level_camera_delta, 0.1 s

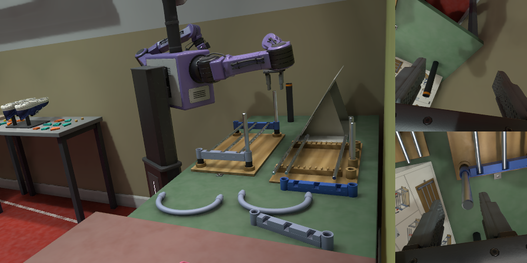R 343 292 1664, 1 100 1, -89 1 46, 50. L 56 171 2084, 39 92 -1, 3 0 100, 94. Base. Camera 543, -3 27 96, 99 12 0

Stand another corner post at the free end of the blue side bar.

R526480450499500499500 L500500499 B500500500
